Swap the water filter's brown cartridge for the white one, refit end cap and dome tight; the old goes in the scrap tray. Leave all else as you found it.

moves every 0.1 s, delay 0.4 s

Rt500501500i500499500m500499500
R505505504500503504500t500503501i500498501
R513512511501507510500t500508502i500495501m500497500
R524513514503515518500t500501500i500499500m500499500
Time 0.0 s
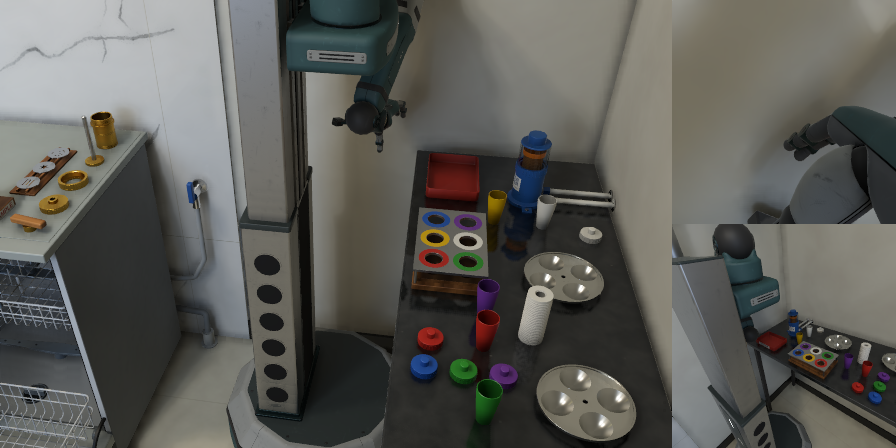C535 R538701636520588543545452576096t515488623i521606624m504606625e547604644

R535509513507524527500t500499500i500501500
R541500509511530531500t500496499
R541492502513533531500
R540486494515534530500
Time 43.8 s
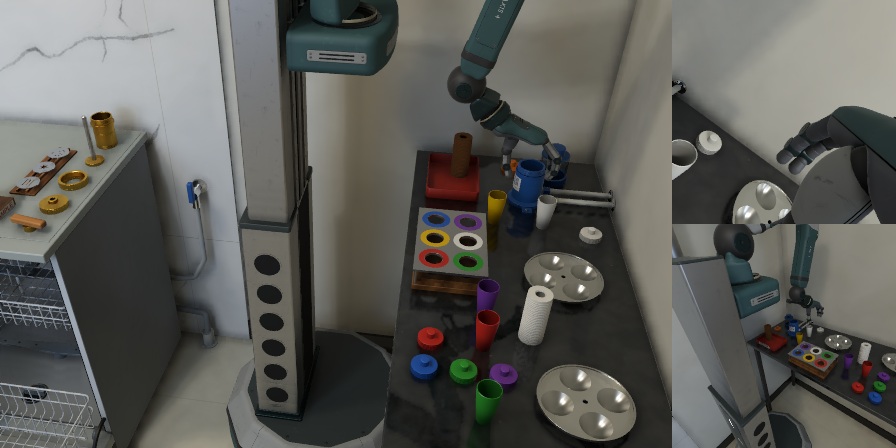C535 R605677543516598492594482472064t515507625i521586626m504586625e583544549

R494500447489500506500
R492500447489500507500
R489501448489499508500
R488501448489498508500
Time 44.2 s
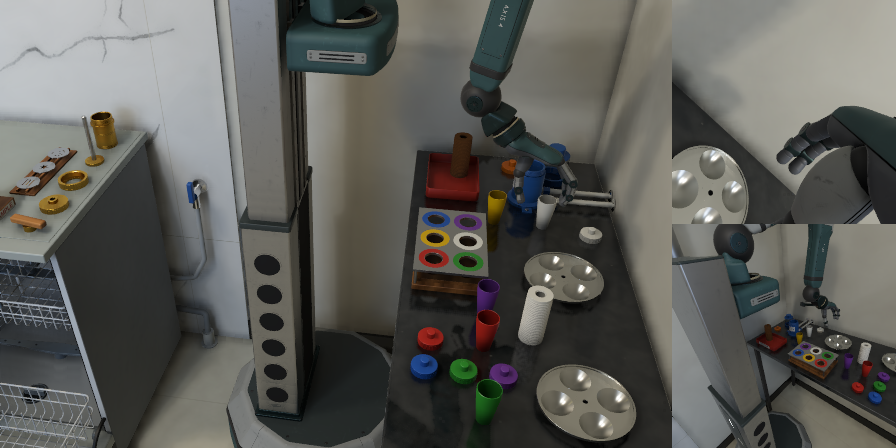C535 R605678519509597476595484473064t515507625i521586626m504586625e577543536

R488501449489498509500
R489504452491498508500
R490509458492498507500
R492516470494498506500
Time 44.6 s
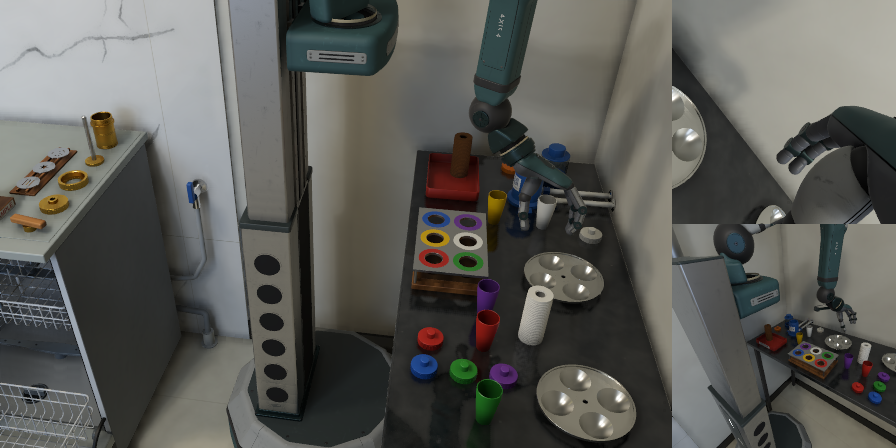C535 R602678496499592460597490476064t515507625i521586626m504586625e570543525

R495523484
R498519494499500501500
R499508499499500500500
hold
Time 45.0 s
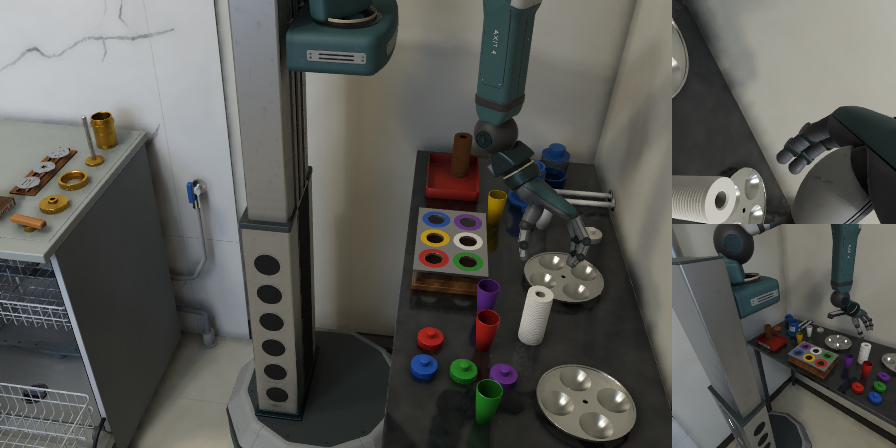C535 R597681477491585449598499480064t515507625i521586626m504586625e564546516

hold
R501509502500499500500t500502500i500498500m500498500
R501519504t500503500m500499500
R501524503t500510500i500494500m500497500
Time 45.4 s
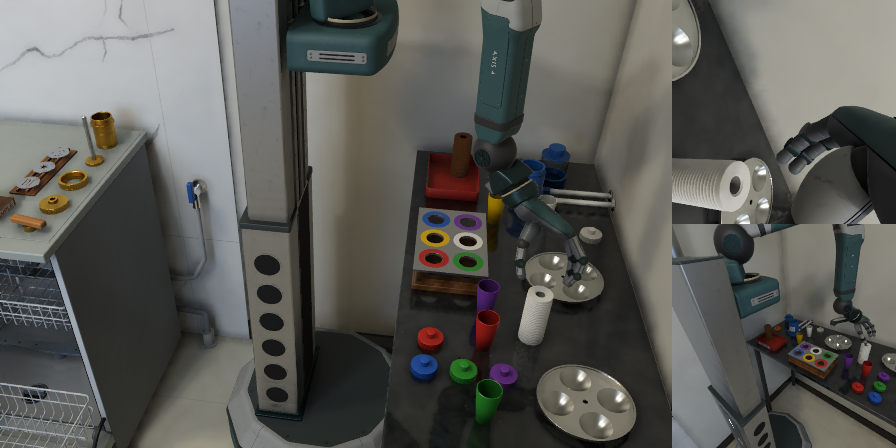C535 R596687474490584447598500481064t515507625i521586626m504586625e565553513

R501525502i500490500m500490500
R500521501t500511500i500488500m500488500
R500515501t500510500i500488500m500488500
R500507501t500508500i500494500m500495500
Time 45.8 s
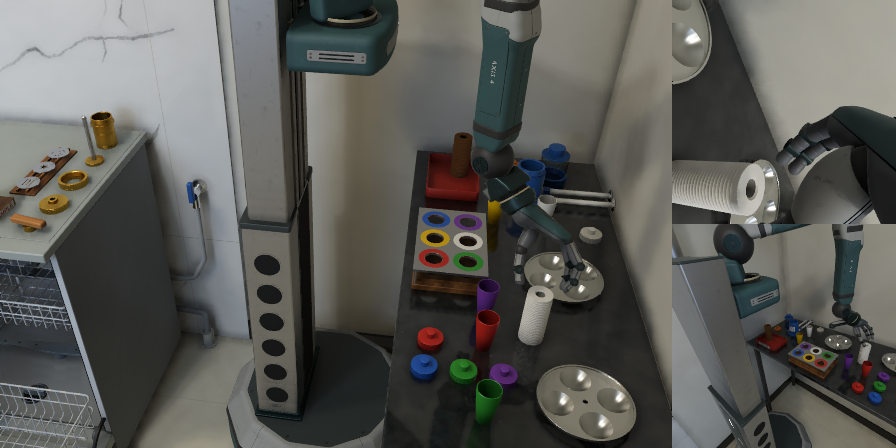C535 R597692475490584447598500482060t515509625i521584626m504585625e566557512

Rt500497500i500500499
Rt501506498i500494498m500498499
Rt502514497i499489498m500495499
R500499500t503522495i499486497m500494498
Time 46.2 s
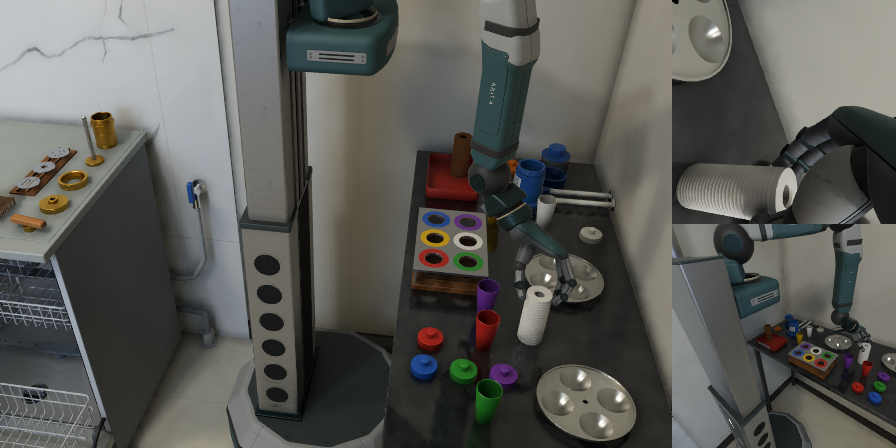C535 R597700475490584447598500482039t515519625i521573626m504574625e567566511

R500490500t502520496
R501479500t502521495i500486497m500494498
R501465500
R501455502500499500500
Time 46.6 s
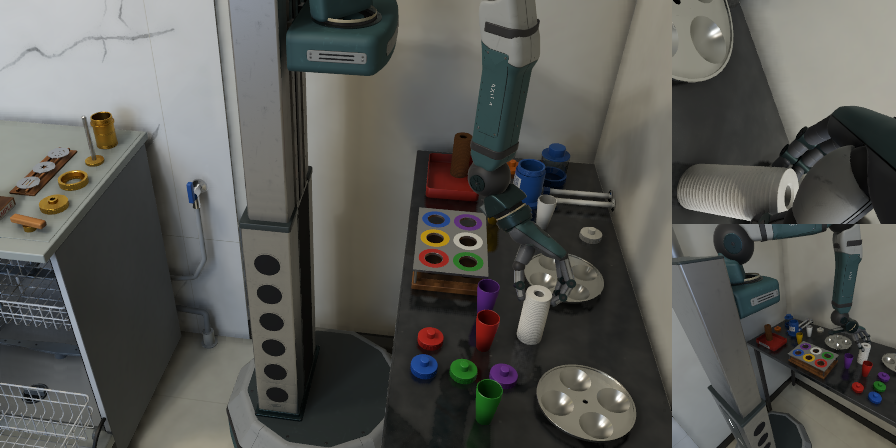C535 R597700475490584447598500482038t515519624i521572625m504573625e567566511

R503451509500498500500
R507453517500496500500
R513463529500493500500
R518475540500491500500
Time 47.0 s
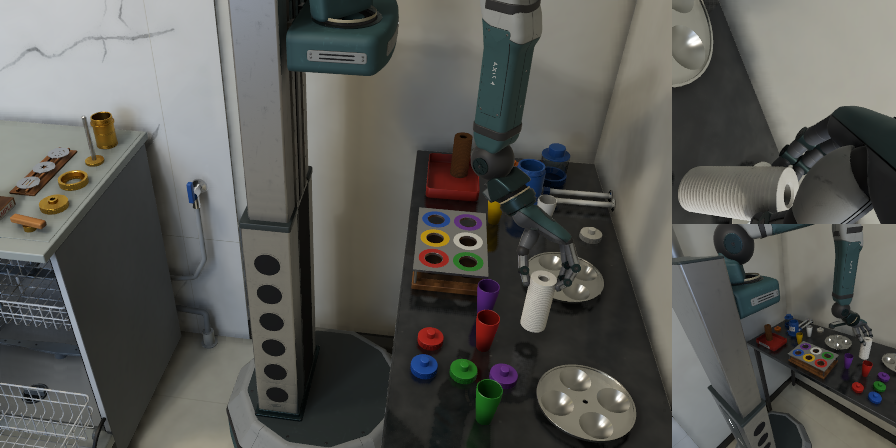C535 R597689475490584447598500482037t515520624i522572625m504572625e566557512

R521487545500489500500
R521496548500488501500
R520500550500488501500
R519500551500488500500
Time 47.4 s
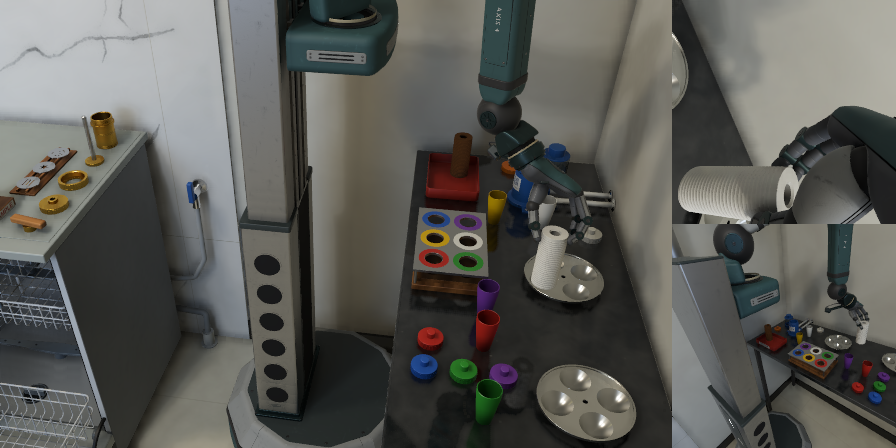C535 R601671485495584446599500490037t515520624i522572625m504572625e564539521

R518500552500488500500
R517500553501487500500
R514500554501487500500
R512500554500487500500
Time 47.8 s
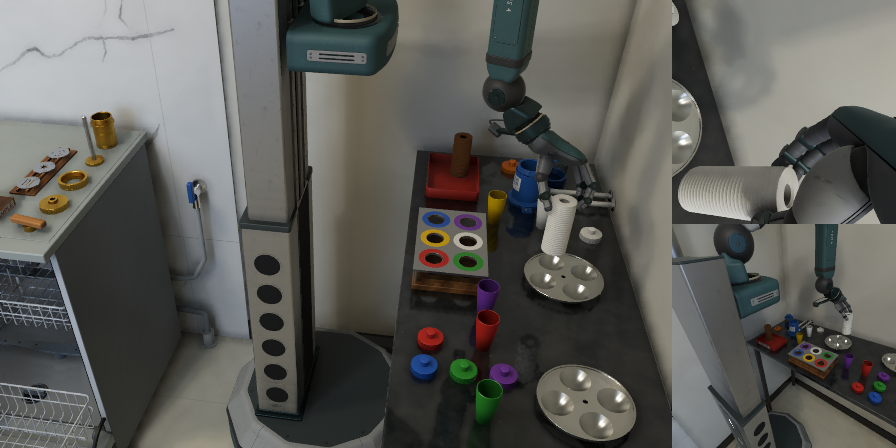C535 R610668506504584446600500508037t515520624i522572625m504572625e570535532

R510500554500487499500
R508500554500487499500
R506500555501487500500
R505500555501486500500
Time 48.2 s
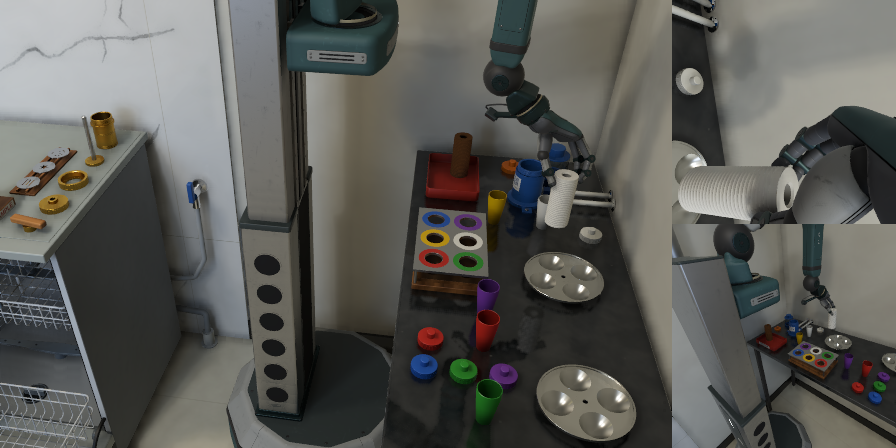C535 R617668529514584448596501527037t515520624i522572625m504572625e576534545

R503500555500486500500
R501500555500486500500
R499500555501486500500
R498500554501486500500
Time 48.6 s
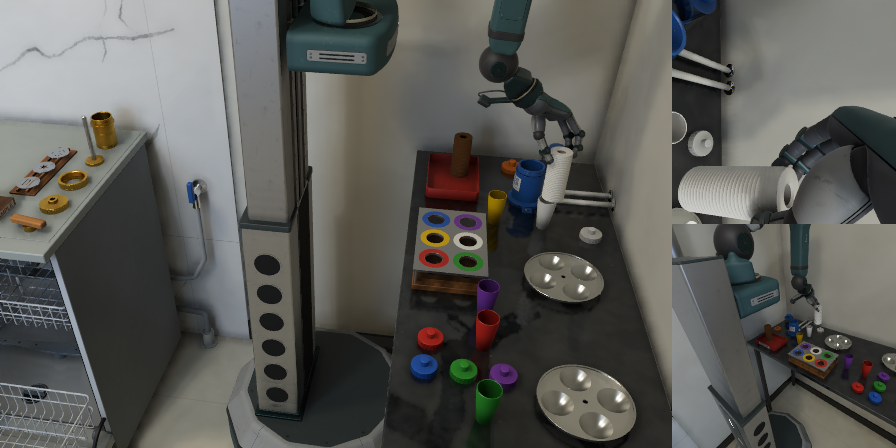C535 R620668552525584452589500546037t515520624i522572625m504572625e580534559

R498500550500487500500
R499501544500489500500
R499507531501493500500
R499512519501496500500
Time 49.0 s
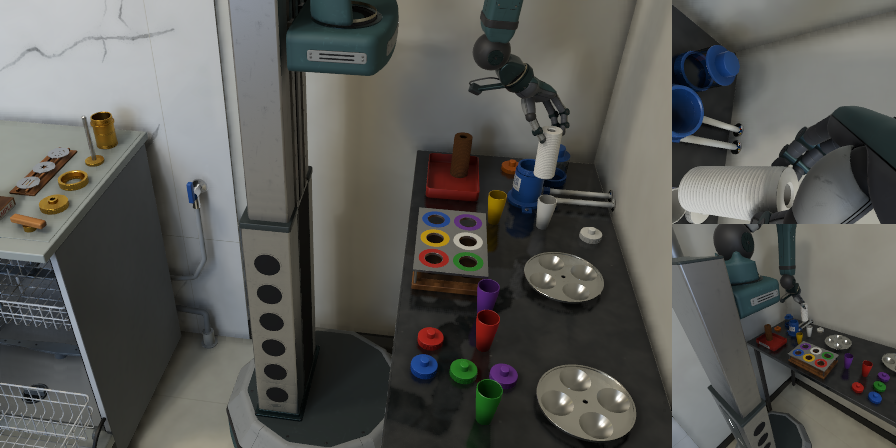C535 R620668575534584458577500563037t515520624i522572625m504572625e581534574

R499509510
R500503504500499500500
hold
hold
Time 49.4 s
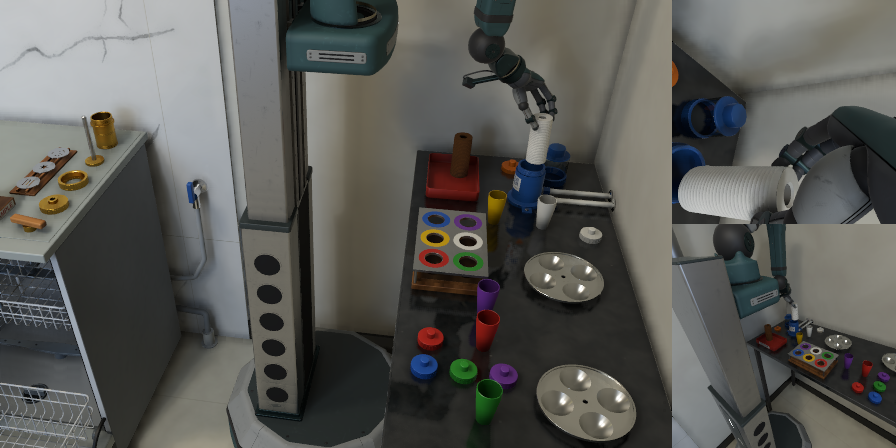C535 R620671591540584463568500573037t515520624i522572625m504572625e581535586

R500509502
R500520503500499500500
R500528502
R500532501
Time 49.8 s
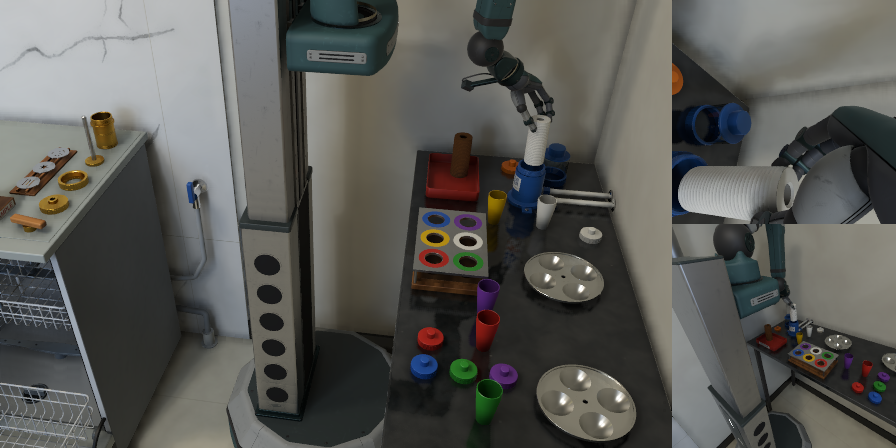C535 R620672593540584464567500574037t515520624i522572625m504572625e582538588

R499528500
R499522499
R500517499
R500514499500501500500t501515497i499489498m501495499
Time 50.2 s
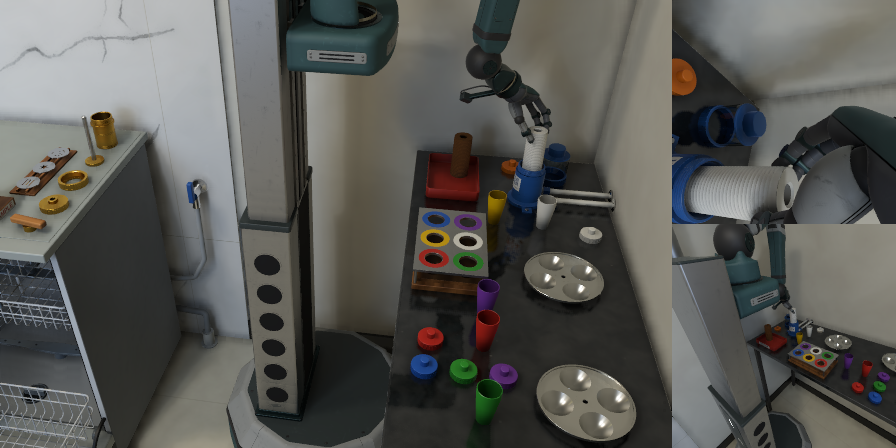C535 R620682593541584464566500575037t515520624i522572625m504572625e585545589

R500509499t500505500i500496500m500498500
Rt500499500i500501500m500501500
R500500500500500500500t500497500i500503500m500503500
R500499500t500496500i500505500m500505500
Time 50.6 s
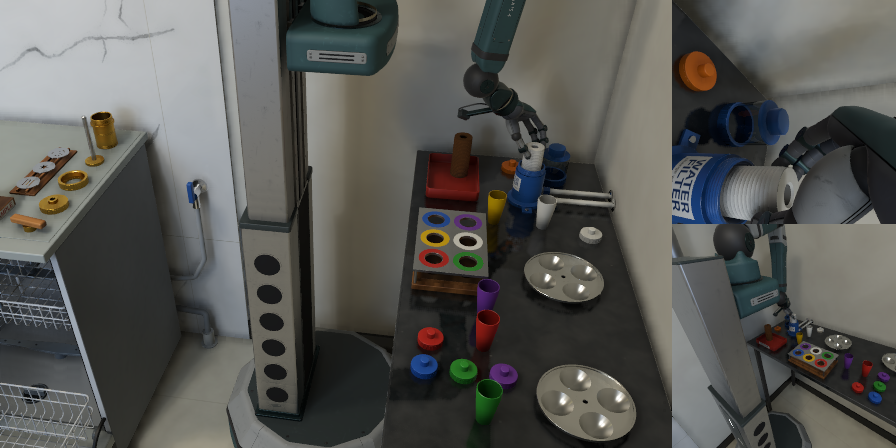C535 R620691593540584464566500575037t515520624i522572625m504572625e589556590

Rt501488500i500514500m500513500
Rt501490500i500511500m500511500
Rt501493500
hold
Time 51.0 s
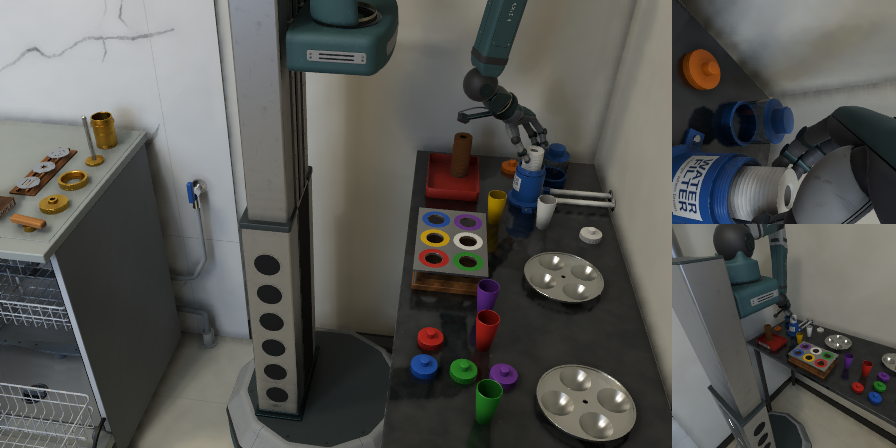C535 R620692593540584464567500574042t515517624i521575626m504574625e590558590

R500498500t500496500i500504500m500505500
R500487500
R500475501
R500472506503502502500
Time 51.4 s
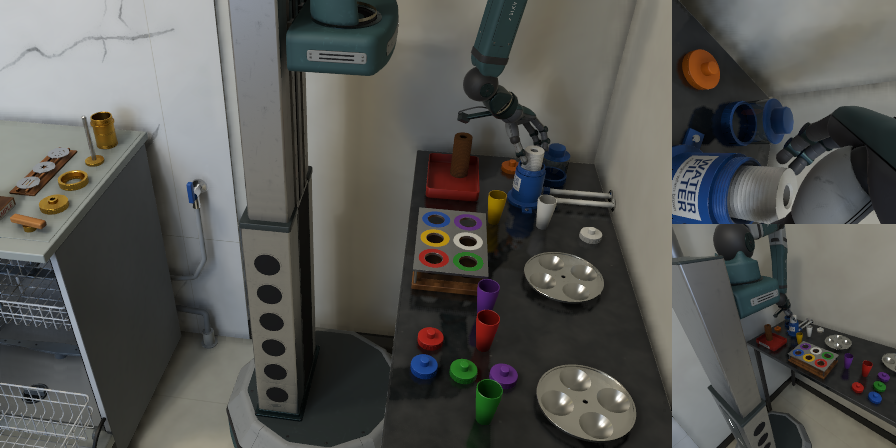C535 R620692593540584464567500574063t515507624i522586626m504586625e590558590

R500476513506504504500
R501485526512507507500
R503494539517511511500
R503500548519514514500
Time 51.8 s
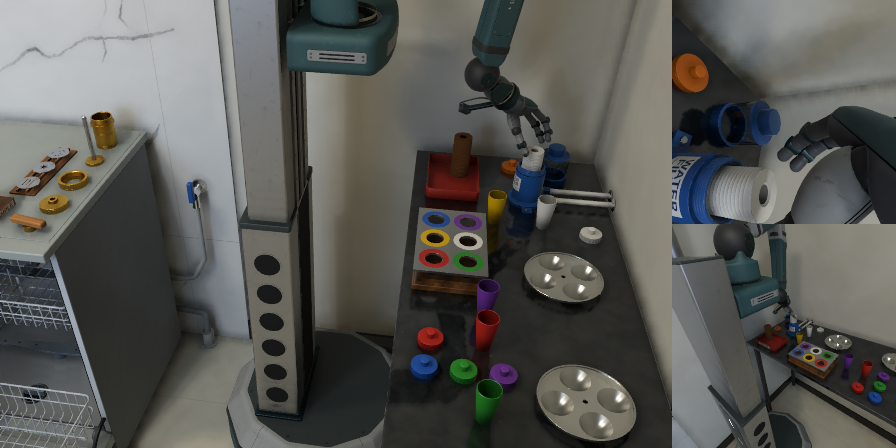C535 R620685593540584464567500574071t515504624i522590626m504590625e588552590

R503505551519516515500
R502517547517516514500
R501531541514514512500
R501543528509509508500
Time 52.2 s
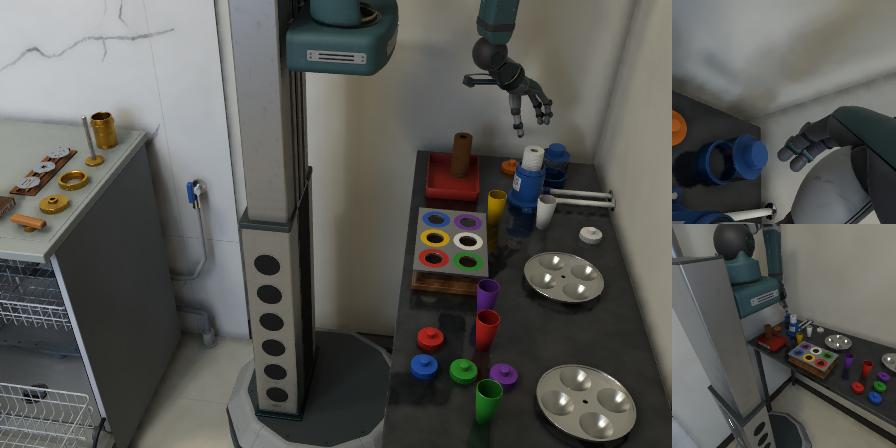C535 R620680607524594478577495564071t515504624i522590626m504590625e583543594

R500549514505505504500
R499544505
R499533501
R499518500
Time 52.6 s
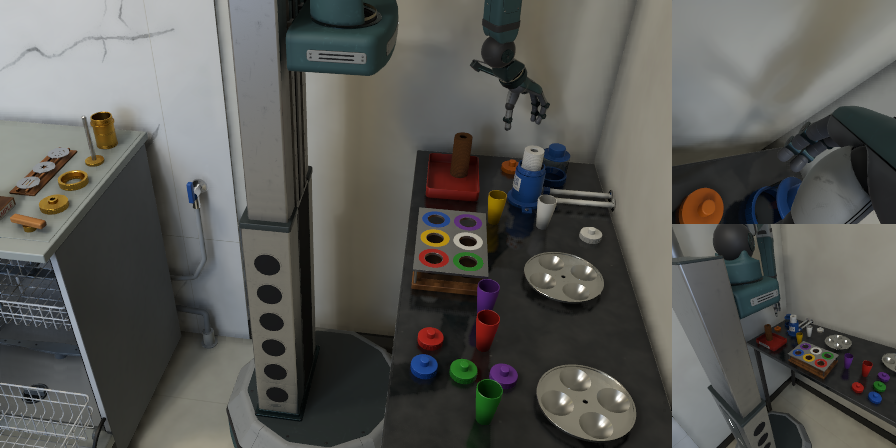C535 R620690626502600497589499545071t515504624i522590626m504590625e582549604

hold
R500500500
hold
R500501499
